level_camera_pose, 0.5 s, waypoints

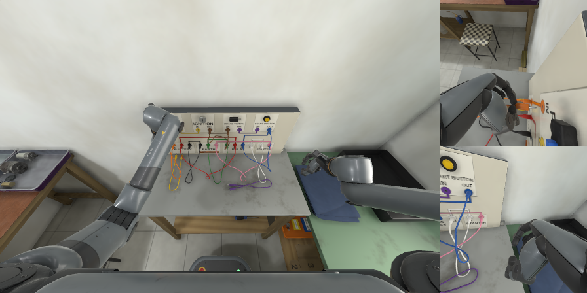R 353 532 345, -34 93 13, 57 10 82, 11, tips 18 27 107, 26 66 109, 6 44 75, -13 40 67. L -251 529 499, 31 77 56, 70 -58 41, 0, tips 16 -37 107, 24 -52 109, 6 -44 66, -13 -42 59. Base. Head 0 49. Camera 698, 0 75 66, 100 0 0
R588633336466593513557510582011t500500500i500500500m500500500r500500500 L437632375531577556570442541000t500500500i500500500m500500500r500500500 B500500500 E500500

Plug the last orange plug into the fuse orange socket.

L437631378530577556568441544000t501497499i500504498m500500501 E501500
